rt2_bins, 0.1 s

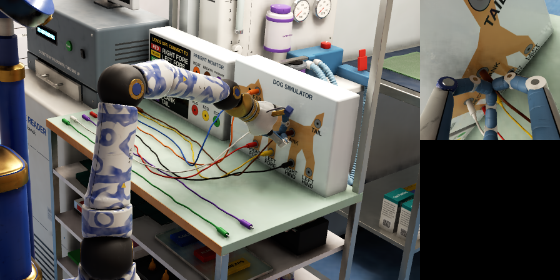R 653 126 136, 81 -1 -58, -58 0 -81, 2, tips 0 -5 128, 10 6 132, -8 7 132. Base. Camera -536 -1067 842, 57 72 -40, 80 -60 5

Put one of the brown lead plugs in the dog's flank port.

0 126 128 129 128 128 128 254 128 127 130 130 130 130 126 129 131 128 128 128
